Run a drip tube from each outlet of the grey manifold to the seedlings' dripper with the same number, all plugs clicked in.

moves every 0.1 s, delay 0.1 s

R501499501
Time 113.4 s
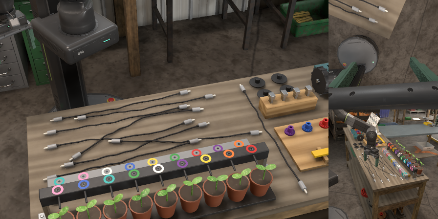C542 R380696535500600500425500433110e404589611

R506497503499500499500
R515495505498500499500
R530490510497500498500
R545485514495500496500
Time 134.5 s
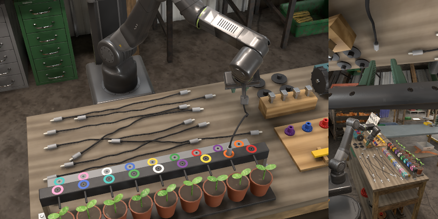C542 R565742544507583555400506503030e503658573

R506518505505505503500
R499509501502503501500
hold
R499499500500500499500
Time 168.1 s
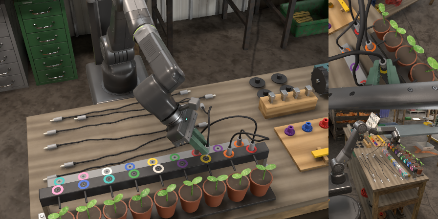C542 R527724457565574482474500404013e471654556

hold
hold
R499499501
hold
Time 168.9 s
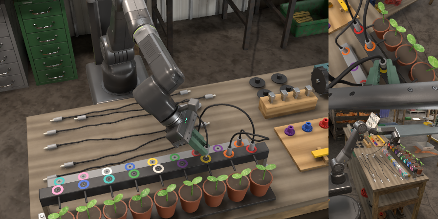C542 R527724457564574482473500404013e471654556

hold
R500502501
R499504501
R499505501
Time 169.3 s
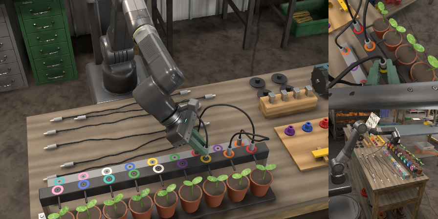C542 R527724457564574482473500404013e471654556

R499505501
R500507501
R500509501
R500513500
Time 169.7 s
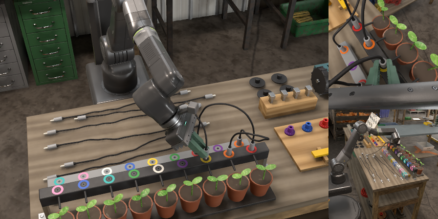C542 R526727457565574482473500404013e471654555

R500517500501500502500
R500519500
R500522500502500503500
R500521500
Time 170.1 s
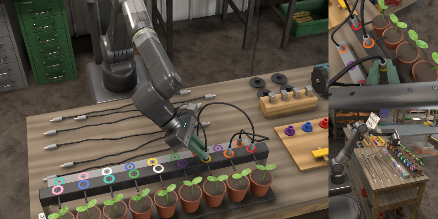C542 R526729457566573481473499404013e471655554

R500517500
R500509501502500502500
R500500501
R500498501501500501500
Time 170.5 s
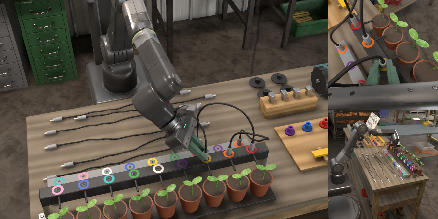C542 R527729457566573481473499404013e471655554

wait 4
R500497501
hold
hold
R500497501500500500517
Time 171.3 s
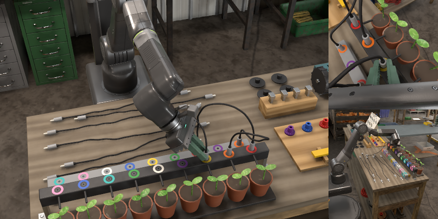C542 R527729457565574482473500404013e471655555

hold
hold
hold
hold
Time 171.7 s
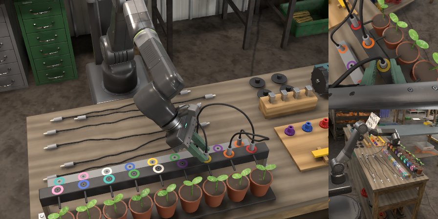C542 R527728457564574482473500404030e471654555

hold
R495496502501501500500
R487489504502502501500
R476477507506506502496
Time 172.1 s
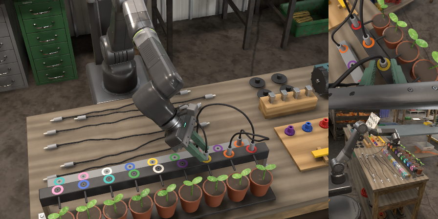C542 R525727457564575482472501404030e471654555

R465464510511511504500
R461455514515515506500
R462455517519518508500
R468461520521521509500
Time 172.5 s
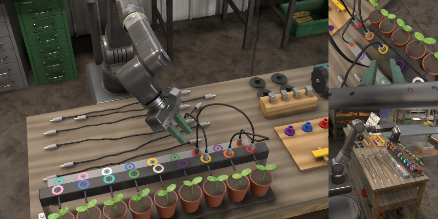C542 R511712462556582485455515412026e466650561

R475469525522522509500
R484480531522521509500
R492491536522521509500
R501503540522521509500
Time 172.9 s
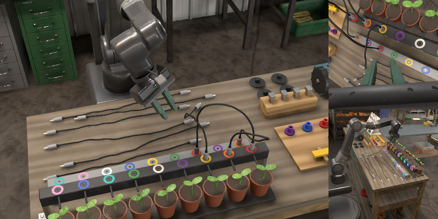C542 R501700475540592499425532442026e464646568

R508512545522521509500
R515521548522521509500
R520529551521521508500
R524534551520520508500
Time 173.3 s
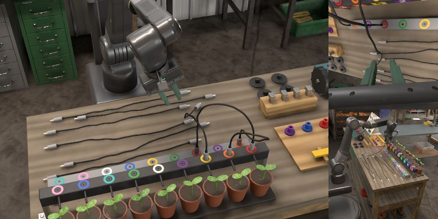C542 R507709495530594518408533480026e466644574

R526536551519519508500
R526536551519518507500
R526536551519518507500
R525536550519518507500
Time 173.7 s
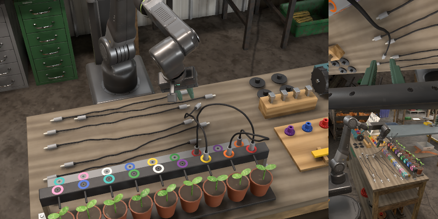C542 R516723514527590534404524511026e469643578

R525536550518518507500
R522536545517517507500
R517536535515515506500
R511532522511511504500
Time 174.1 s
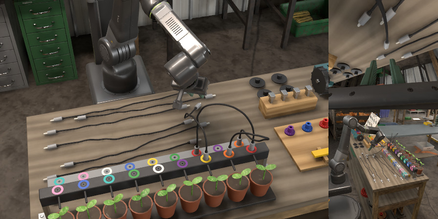C542 R526739534527582550408507540026e474644579

R504524510506507502500
R500514503503503501500
R499505501501501500500
hold
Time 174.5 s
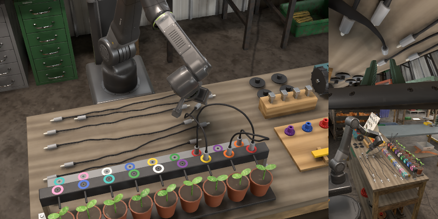C542 R528748538529579554412500548026e478646574

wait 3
R499500500
hold
hold
R500500500
hold
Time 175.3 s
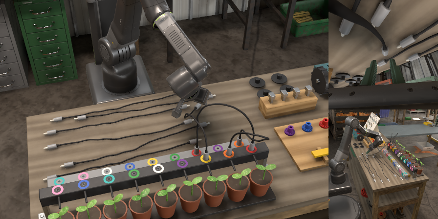C542 R528748538530579554412500548026e478646574

hold
R499505501
R498510502499500501500
R499514501498501501500
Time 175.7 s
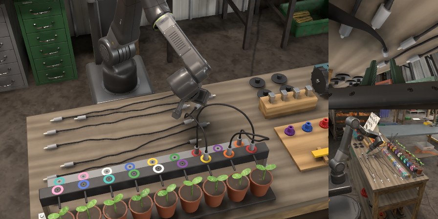C542 R528751538529579554412500548026e479647574

R499514501498501501500
R499511501
R499507501
R499503501
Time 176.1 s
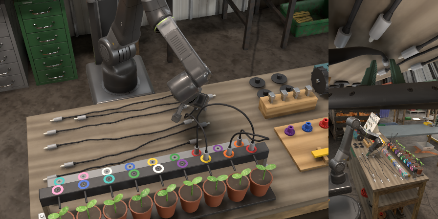C542 R528756538529580552413500549026e480648572

hold
hold
R499499501500500500474
hold
hold
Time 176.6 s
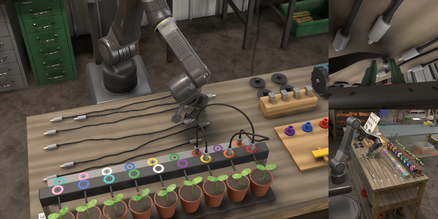C542 R528756538529580552413500549018e480648572

hold
hold
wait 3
R499489500497499500500
R497477498494497500500
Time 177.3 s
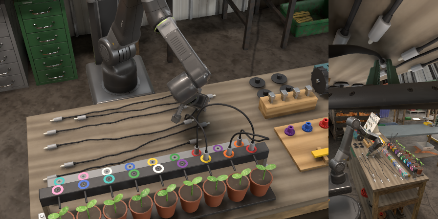C542 R528754538529581551412500548013e479647573

R488469489487492500500
R477468476481488500500
R467475464476485501500
R463484456473484501500
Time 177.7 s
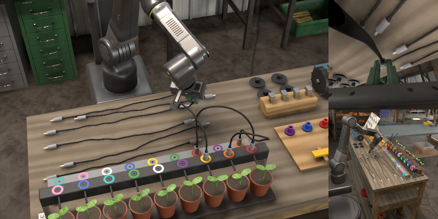C542 R519742528522592533406511532013e472642583

R464489453472484501500
R465490451472484500500
R468491450472483500500
R470492448472483501500
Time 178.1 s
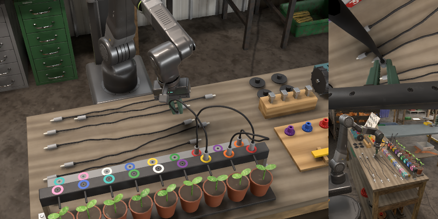C542 R506738510519598503402519506013e467640586

R472492447472484501500
R474493446472484501500
R475494445472484500500
R477495445472484500500
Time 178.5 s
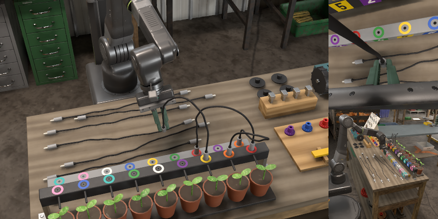C542 R494735484524591465405514471013e462639585

R481502452474485500500
R485510463478487500500
R491514479485492500500
R496514493491497500500
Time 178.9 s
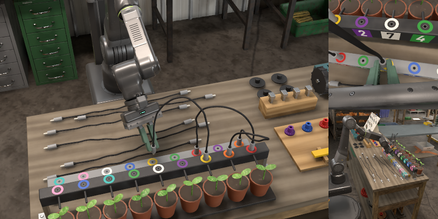C542 R488737468533576444413502452013e461641578

R499509500496499500500
hold
hold
hold
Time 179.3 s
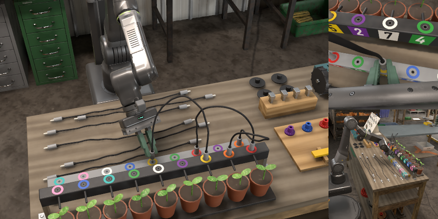C542 R488740467533574442413500451013e461642577

hold
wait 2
R501499501
hold
hold
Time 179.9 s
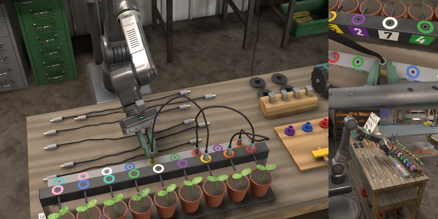C542 R488740467533574442413500451013e461642577

hold
R499502501
R499505501
R499505501
R500505501
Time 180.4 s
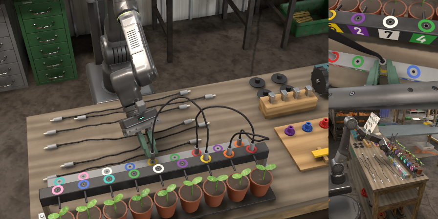C542 R488741468533574442413500451013e461642576

R500507501
R500509501500500501500
R500513501501500501500
R500517501502500501500
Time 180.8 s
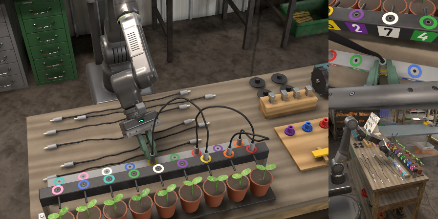C542 R488744468533574441413499451013e462643575

R500519501503500501500
R500521501
R500519501
R500518501
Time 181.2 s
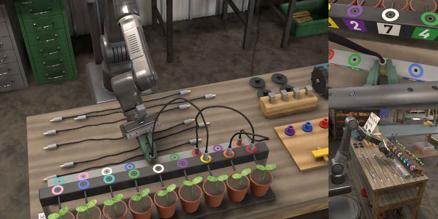C542 R488745468533573440413499451013e462643574

R500509501504499501500
R500500501503499501500
R500498501502500501500
hold
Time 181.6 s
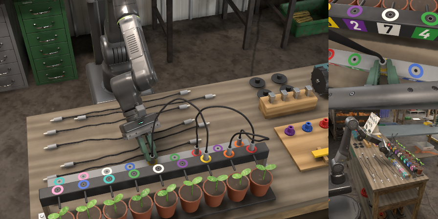C542 R488745467534574441413500450012e462643574

hold
R500498501500500500518
hold
hold
hold
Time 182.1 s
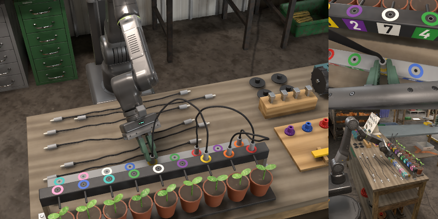C542 R488745467533574442413500451012e462643574

hold
hold
R499498503
R496492509502502499500
R492486517505504498500
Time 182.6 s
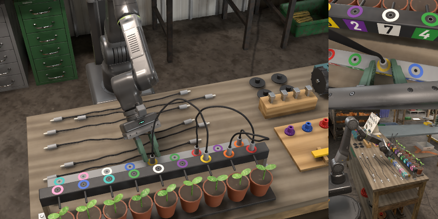C542 R488745468533574442413500451030e462643575

R494484526512509495500
R499487532518515493500
R505494531522518492500
R510500528524519491500
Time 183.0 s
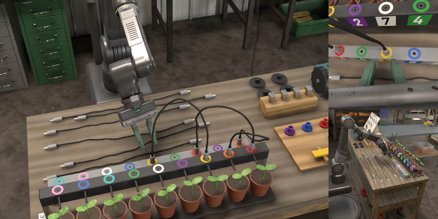C542 R486738479530583453407515468030e459639585

R513503524524520490500
R514503522524520490500
R516503520524519490500
R518503518524519490500
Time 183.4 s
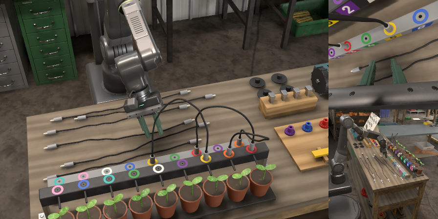C542 R491740490532592475406534505030e461640584

R519502515524519491500
R520502512524519491500
R522502509523519490500
R524501506523520490500
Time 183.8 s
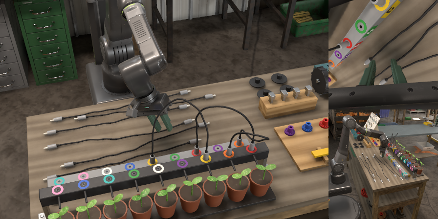C542 R500741495540592498418537544030e463642577

R525500504523520490500
R527500502524519490500
R528500500524519490500
R528501499523519490500
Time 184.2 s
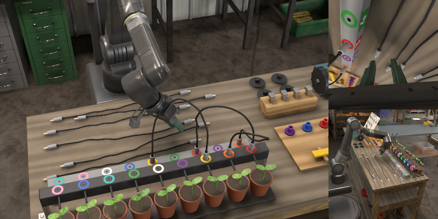C542 R510741497552584513437527573030e465645570

R525507499522519491500
R521513500520517492500
R513516500514511494500
R505516501507506496500
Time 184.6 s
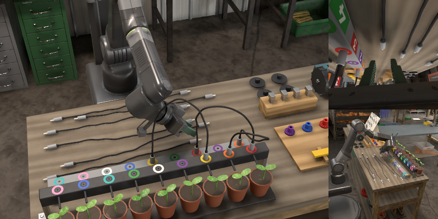C542 R522745496568569524465503594030e468652558

R501510501
hold
R499499501500500500500
hold
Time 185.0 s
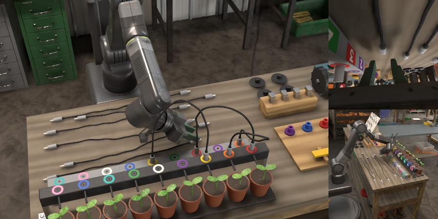C542 R522749496571567524468500595030e468653557

R499500501
R499505501
R499510501
R499513501500501500500
R499513501
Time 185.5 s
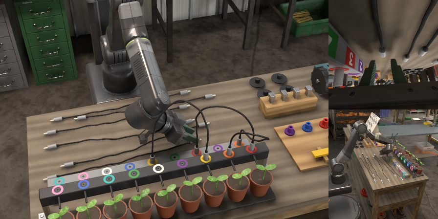C542 R522752496571567524468500595030e468654555

R499510501
R499507501
R499503501
hold
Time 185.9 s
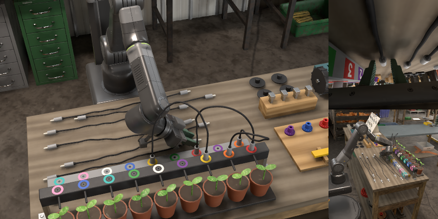C542 R522756497571567523469500595030e469655553

R500499501500500501470
hold
hold
hold
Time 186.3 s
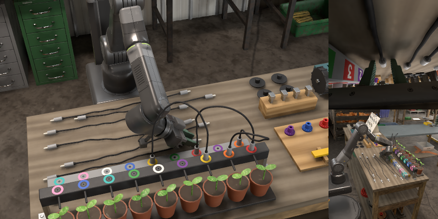C542 R522756497570567523469499595022e469655554

hold
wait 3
R499489501498499501500
R499478503495497502500
R500468518491493504500
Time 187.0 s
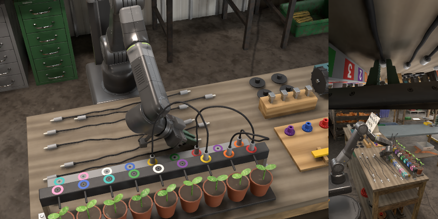C542 R521753497569568523468501595012e468653557

R502466535488490507500
R502471550487489508500
R502480558487490507500
R501485561487490507500
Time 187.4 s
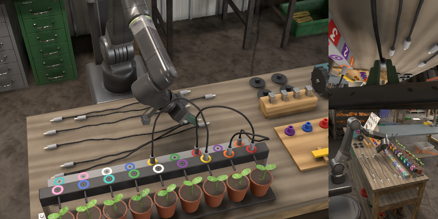C542 R522741513560578519454514588012e465641581

R501485561487490508500
R502484561487489508500
R502484560486488509500
R503484554483486510500
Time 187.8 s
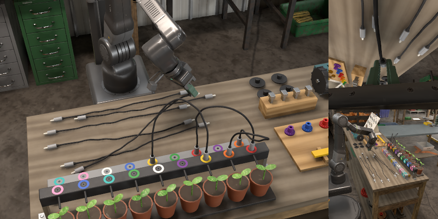C542 R522734539548587510439525575012e454635607

R504484545481484511500
R504486526479483512500
R505489503479483512500
R506493476479483512500
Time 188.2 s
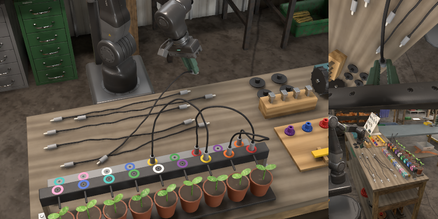C542 R524728555532594492419532550012e443636617

R506496455479483512500
R505500441481485511500
R504502435483487509500
R504503432485489508500
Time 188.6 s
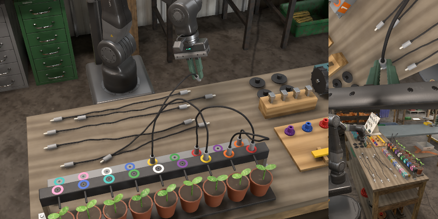C542 R527727535521593471406528520012e455635609

R504503432485490508500
R505505432485489508500
R507505433485489508500
R511507434485489508500
